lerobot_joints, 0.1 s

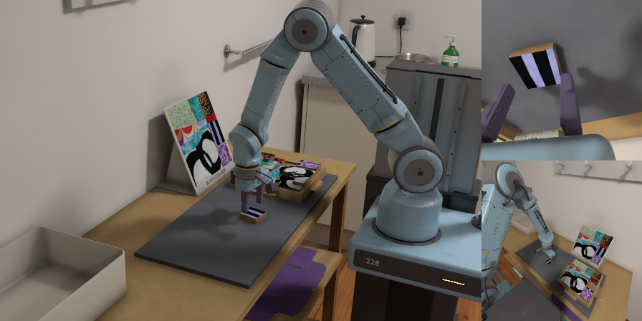R joints 71 36 -13 126 17 23 -9, 123 -401 57, 0 0 -100, 98 -18 0, 57. Torso joints 544. Camera 1424 166 757, -85 -38 -37, -42 91 3
{"j1.pos": 70.8, "j2.pos": 36.2, "j3.pos": -13.0, "j4.pos": 125.9, "j5.pos": 17.1, "j6.pos": 23.4, "j7.pos": -8.8, "grip.pos": 80, "t1.pos": 544.2}

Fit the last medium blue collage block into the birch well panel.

{"j1.pos": 71.5, "j2.pos": 37.3, "j3.pos": -12.2, "j4.pos": 125.9, "j5.pos": 17.9, "j6.pos": 22.1, "j7.pos": -8.9, "grip.pos": 80, "t1.pos": 544.2}
